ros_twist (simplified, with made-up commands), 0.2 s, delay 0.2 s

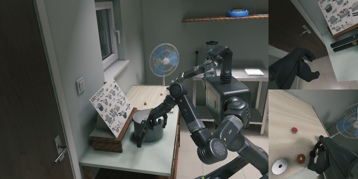R 195 -801 17, 1 -2 -100, 53 -85 2, 12, tips 18 27 107, 18 65 109, 6 44 65, -10 41 59, -21 40 53. L 458 259 305, 0 1 -100, -100 -2 0, 44, tips 15 -17 124, 24 -76 125, 6 -77 126, -10 -41 66, -21 -39 60. Base. Camera 546 1216 911, 2 -93 -38, -100 1 -7

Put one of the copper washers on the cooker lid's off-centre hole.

right_twist: {linear: {x: 0.082, y: 0.186, z: 0.064}, angular: {x: 0.00, y: -0.01, z: 0.44}}
right_gripper: {position: 0.000}
right_thumb: {thumb_x: 0.000, thumb_y: 0.000, thumb_z: 0.000}
right_index: {index_x: 0.000, index_y: 0.000, index_z: 0.000}
right_middle: {middle_x: 0.000, middle_y: 0.000, middle_z: 0.000}
right_ring: {ring_x: 0.000, ring_y: 0.000, ring_z: 0.000}
right_little: {little_x: 0.000, little_y: 0.000, little_z: 0.000}
left_twist: {linear: {x: 0.000, y: 0.002, z: 0.000}, angular: {x: 0.00, y: 0.00, z: 0.00}}
left_gripper: {position: 0.044}
left_thumb: {thumb_x: 0.000, thumb_y: 0.000, thumb_z: 0.000}
left_index: {index_x: 0.000, index_y: 0.000, index_z: 0.000}
left_middle: {middle_x: 0.000, middle_y: 0.000, middle_z: 0.000}
left_ring: {ring_x: 0.000, ring_y: 0.000, ring_z: 0.000}
left_little: {little_x: 0.000, little_y: 0.000, little_z: 0.000}
cmd_vel: {linear: {x: 0.000, y: 0.000}, angular: {z: 0.00}}
